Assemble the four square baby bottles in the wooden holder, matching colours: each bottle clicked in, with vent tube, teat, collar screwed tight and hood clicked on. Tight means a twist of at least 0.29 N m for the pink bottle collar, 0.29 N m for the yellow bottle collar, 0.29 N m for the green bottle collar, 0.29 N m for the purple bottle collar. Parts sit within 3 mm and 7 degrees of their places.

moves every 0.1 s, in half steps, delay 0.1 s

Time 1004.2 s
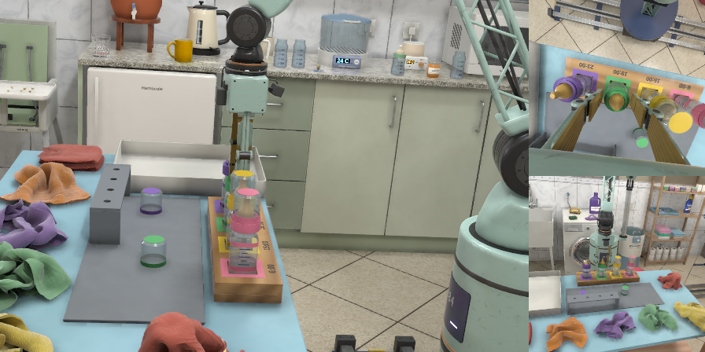C518 R496637646500600500517500401071e571462635

hold
R500488500
R500474498
R499448496
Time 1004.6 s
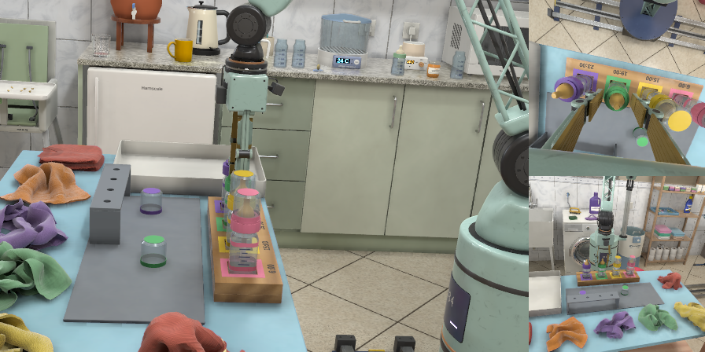C518 R496635646500600500516500401071e572462635

R494432493500498500500
R479438480500496500500
R459460465500496500500
R440492447500494498500
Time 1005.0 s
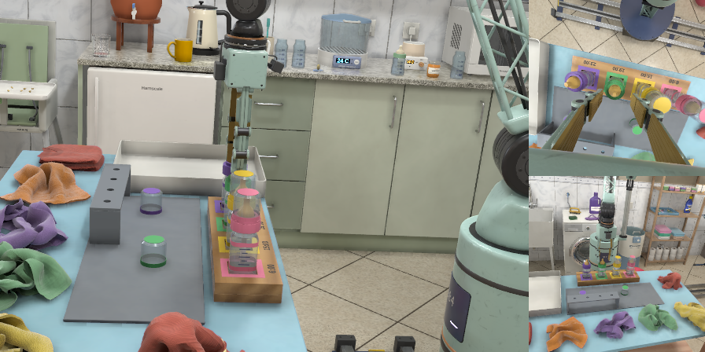C518 R493622643499600500518500402071e579458633

R431516436500492498500
R426538433500492500500
R431546436499492502500
R434554438499492502500
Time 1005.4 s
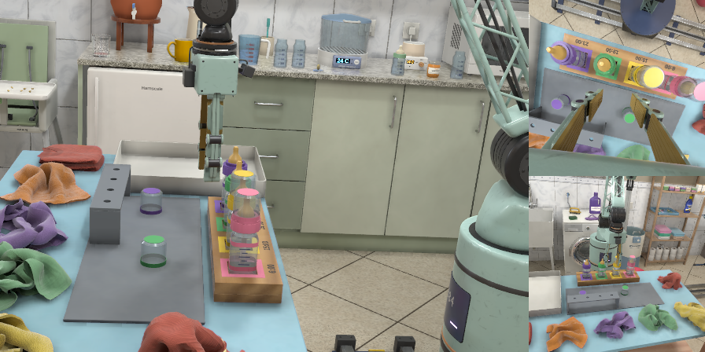C518 R478626630501600501523501403071e568463627

R434558440497492503500
R436560441497492505500
R439562445497492505500
R444562448499492504500
